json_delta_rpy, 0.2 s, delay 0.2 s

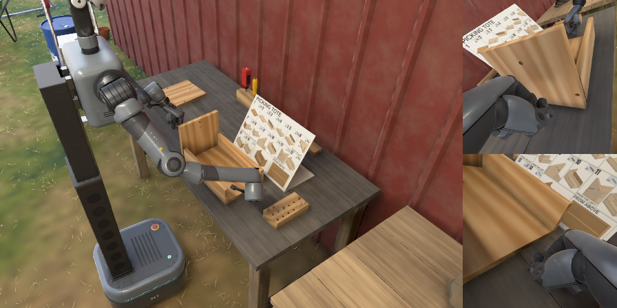R 501 -390 788, -13 20 -97, 84 54 0, 0, tips 38 63 102, 25 43 65, 6 40 65, -13 37 60. L 365 124 905, -9 -15 -98, -77 64 -3, 0, tips 38 -64 102, 25 -43 66, 6 -40 64, -13 -38 60. Base. Camera -98 -1349 2048, 35 67 -66, 88 -48 -1

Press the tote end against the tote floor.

{"left": {"position": {"x": 22.8, "y": -15.3, "z": -37.6}, "rotation": {"roll": -1.0, "pitch": 1.4, "yaw": 7.0}}}
